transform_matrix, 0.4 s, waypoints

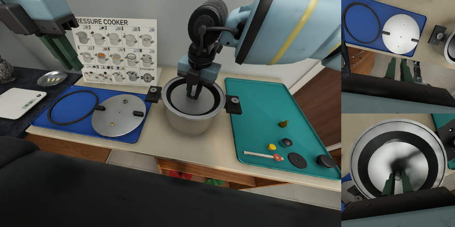R 488 -13 135, 1 0 -100, -34 -94 0, 19. L 396 296 271, 0 0 -100, 0 -100 0, 14. Base. Camera 178 13 422, 59 11 -80, 18 -98 0
right matrix: 0.939 -0.345 0.011 0.488 -0.345 -0.939 0.000 -0.013 0.010 -0.004 -1.000 0.135; gripper: 0.019
left matrix: 1.000 0.001 -0.003 0.396 0.001 -1.000 0.002 0.296 -0.003 -0.002 -1.000 0.271; gripper: 0.014
base: 0.000 0.000 0.000

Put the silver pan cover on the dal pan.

right matrix: 0.938 -0.345 0.011 0.488 -0.345 -0.939 0.000 -0.012 0.010 -0.004 -1.000 0.133; gripper: 0.000
left matrix: 1.000 0.002 -0.003 0.396 0.002 -1.000 0.003 0.296 -0.003 -0.003 -1.000 0.270
